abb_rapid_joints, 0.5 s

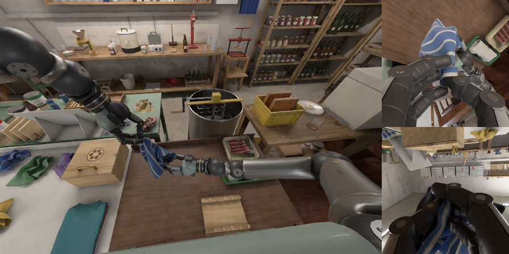R joints 50 47 -98 116 11 5 -42, 428 76 239, 26 96 -13, -97 26 -1, 0, tips 0 -5 145, 23 -8 142, 0 11 150, -23 -6 143. L joints 134 52 -117 123 -58 36 -68, 437 145 429, -4 -40 -92, 54 -78 32, 0, tips 0 5 143, 23 -2 144, 0 -13 147, -23 -2 144. Torso joints 851. Base. Camera 134 -8 779, 68 -8 -73, -11 -99 0
T_ROB_R: MoveAbsJ [50.3,47.1,-98.4,116.0,10.8,5.1,-42.4], vmax, fine, tool0;
T_ROB_R: g_MoveTo 0.0;
T_ROB_R: Set_thumb [0.0,-5.1,144.8];
T_ROB_R: Set_index [23.0,-7.5,142.3];
T_ROB_R: Set_middle [0.0,10.7,149.5];
T_ROB_R: Set_ring [-23.0,-6.0,143.4];
T_ROB_L: MoveAbsJ [134.0,52.2,-116.8,123.3,-58.5,35.5,-68.0], vmax, fine, tool0;
T_ROB_L: g_MoveTo 0.1;
T_ROB_L: Set_thumb [0.0,5.0,142.5];
T_ROB_L: Set_index [23.0,-1.9,143.6];
T_ROB_L: Set_middle [0.0,-12.7,147.5];
T_ROB_L: Set_ring [-23.0,-1.9,144.2];
Set_torso [851.4];
Set_base [0.0,0.0,0.0];

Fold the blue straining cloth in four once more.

T_ROB_R: MoveAbsJ [62.9,51.6,-97.5,122.0,-6.8,1.0,-33.0], vmax, fine, tool0;
T_ROB_R: Set_thumb [0.0,11.3,135.6];
T_ROB_R: Set_index [23.0,-7.8,142.5];
T_ROB_R: Set_middle [0.0,-6.9,142.1];
T_ROB_R: Set_ring [-23.0,-7.7,142.6];
T_ROB_L: MoveAbsJ [129.1,61.7,-120.2,124.9,-53.2,33.0,-59.0], vmax, fine, tool0;
T_ROB_L: g_MoveTo 0.0;
T_ROB_L: Set_thumb [0.0,-1.5,138.8];
T_ROB_L: Set_index [23.0,-1.7,143.5];
T_ROB_L: Set_middle [0.0,-1.5,143.3];
T_ROB_L: Set_ring [-23.0,-2.4,143.7];
Set_base [0.2,-0.1,0.0];
